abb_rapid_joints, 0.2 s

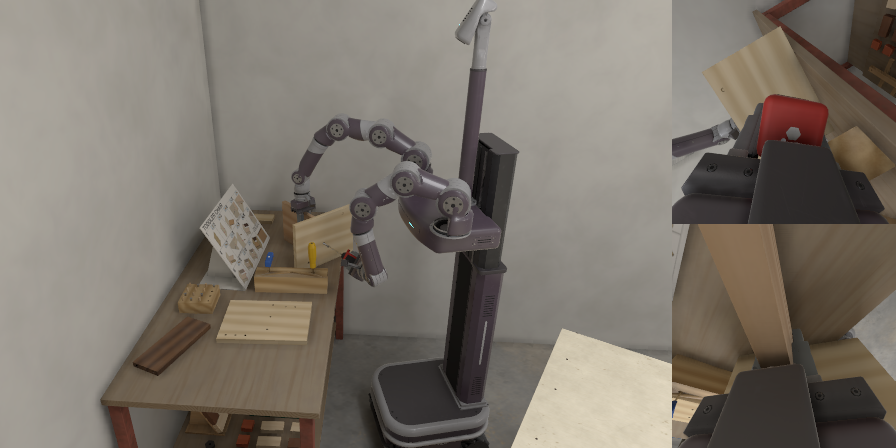R joints 26 58 16 76 4 33 30, 472 -382 885, -3 6 -100, -86 -50 0, 22. L joints -22 71 44 82 -54 -85 -141, 322 -113 859, 20 -95 -25, 55 32 -77, 46. Torso joints 809. Base. Camera 681 1608 1908, -15 -88 -45, -99 17 0
T_ROB_R: MoveAbsJ [26.1,58.1,15.7,75.8,3.7,33.3,30.4], vmax, fine, tool0;
T_ROB_R: g_MoveTo 22.3;
T_ROB_L: MoveAbsJ [-22.3,71.0,44.1,81.9,-53.6,-85.3,-141.4], vmax, fine, tool0;
T_ROB_L: g_MoveTo 45.8;
Set_torso [808.8];
Set_base [0.0,0.0,0.0];

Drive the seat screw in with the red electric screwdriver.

T_ROB_R: MoveAbsJ [26.2,58.0,15.5,75.8,3.9,34.0,30.3], vmax, fine, tool0;
T_ROB_R: g_MoveTo 0.0;
T_ROB_L: MoveAbsJ [-23.0,71.3,43.9,81.4,-53.0,-85.3,-140.9], vmax, fine, tool0;
T_ROB_L: g_MoveTo 35.8;
Set_base [0.1,0.1,0.0];
